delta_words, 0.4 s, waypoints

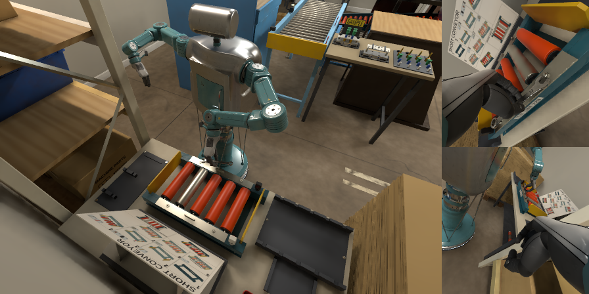R -447 746 1138, 0 100 0, 54 0 -84, 9, tips 17 30 106, 18 64 107, 7 44 75. L -17 827 620, 31 95 -6, 35 -6 93, 9, tips 15 -35 124, 21 -58 125, 4 -59 125. Base. Camera 941, 1 76 65, 100 -1 0

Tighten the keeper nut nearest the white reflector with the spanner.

R right 0 close 1t500500500i500500500m500500500 L up 9 close 9t500489496i499508497m500503499 B500500500
